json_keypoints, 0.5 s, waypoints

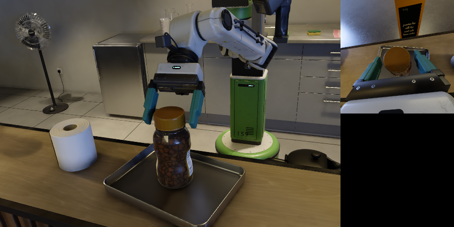R 1124 32 1246, 76 4 -64, 4 -100 0, 89. Camera 1640 271 1528, -82 -38 -43, -38 92 -9
{"arm": {"points": [1032.8, 28.1, 1323.1, 1122.0, 87.1, 1246.0, 1126.9, -22.2, 1245.6]}}

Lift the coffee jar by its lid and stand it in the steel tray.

{"arm": {"points": [991.0, 25.9, 1356.9, 1080.2, 84.9, 1279.8, 1085.0, -24.4, 1279.4]}}
